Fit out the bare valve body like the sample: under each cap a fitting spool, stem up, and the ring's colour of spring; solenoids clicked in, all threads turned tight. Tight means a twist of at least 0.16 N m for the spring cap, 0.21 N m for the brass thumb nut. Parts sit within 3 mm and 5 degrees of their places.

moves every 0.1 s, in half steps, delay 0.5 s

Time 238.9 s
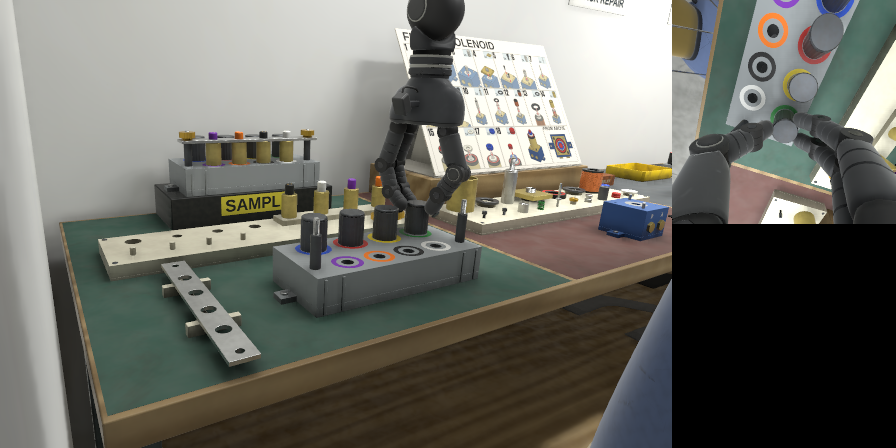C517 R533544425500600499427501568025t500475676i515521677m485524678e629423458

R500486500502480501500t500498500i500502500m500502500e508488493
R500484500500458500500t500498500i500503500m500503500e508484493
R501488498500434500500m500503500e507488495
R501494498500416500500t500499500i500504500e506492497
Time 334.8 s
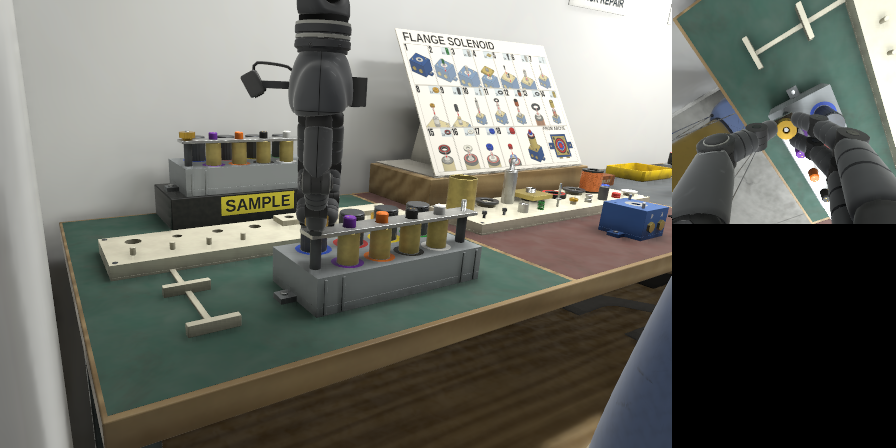C517 R494539384500600499512501599015t500481677i515518678m485519678e577393427

R501496498500596500500e503524520
R500496500501598498500
R501496498501598498500
R501496498500596500500e504524518
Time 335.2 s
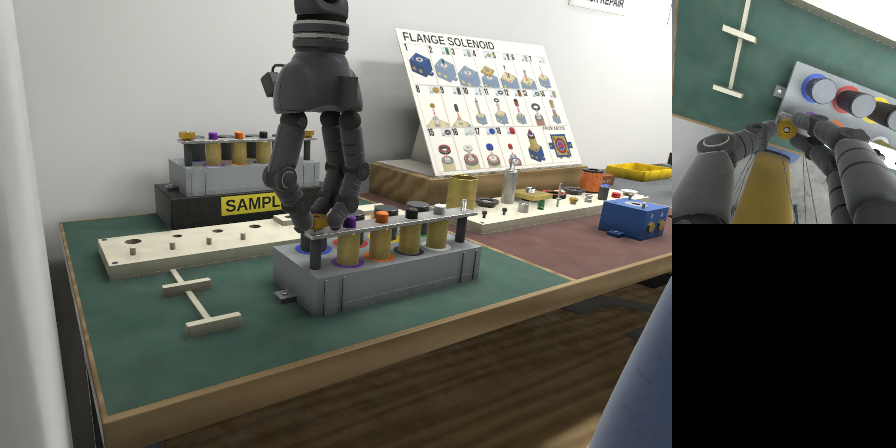C517 R494539385500600499576501565015t500481676i515518678m485518678e577398431

R501496498500596500500
R501496498500594500500e503522515
R501496498500592500500
R502496496500592500500
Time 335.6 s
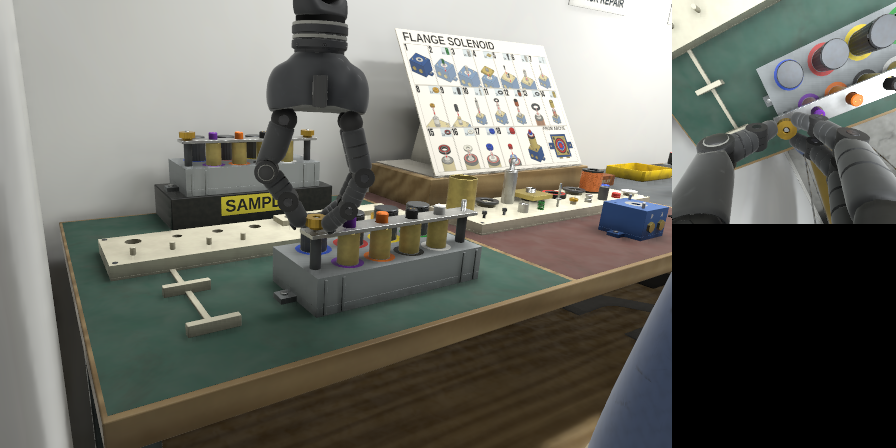C517 R494539385500600499600500496015t500481676i515518678m485518678e577403435

R502496496498594499500e503520513
R502496496499592497500
R503496495501592498500
R502496496500592500500
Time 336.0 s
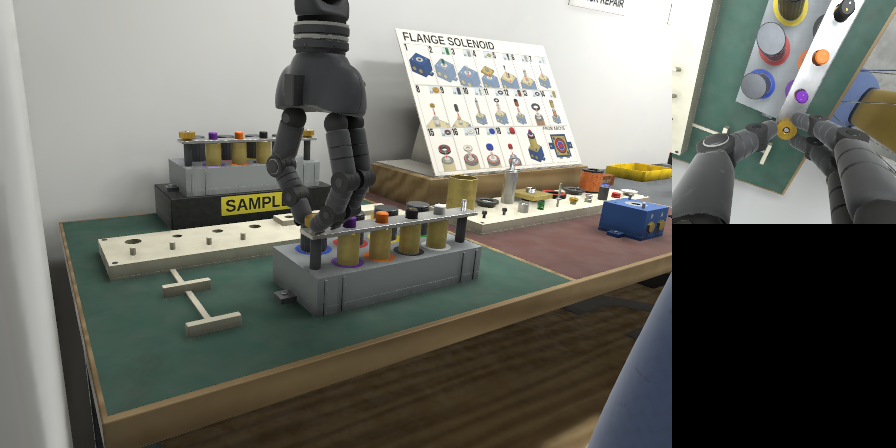C517 R494539386499600499572500430014t500481676i515518678m485518678e578408439

R502496496500592500500e504520513
R503494495500592500500
R501496494500594500500e501520512
R501496494498594499500
